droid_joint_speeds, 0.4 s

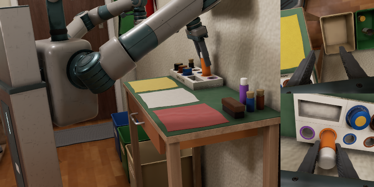R joints 124 24 -114 96 -77 78 -93, 663 -127 872, 25 -11 -96, 36 93 -1, 37. L joints 111 42 -87 101 109 -103 41, 571 232 907, 0 0 -100, 36 93 0, 60. Torso joints 443. Base. Camera -380 -1206 1176, 51 81 -27, 83 -55 -9

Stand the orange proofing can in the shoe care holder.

[-0.05, 0.00, 0.00, -0.03, 0.01, 0.00, -0.03, 0.77, 0.00, 0.00, 0.00, 0.00, 0.00, 0.00, 0.00, 0.53, 0.000, 0.000, 0.000, 0.000]
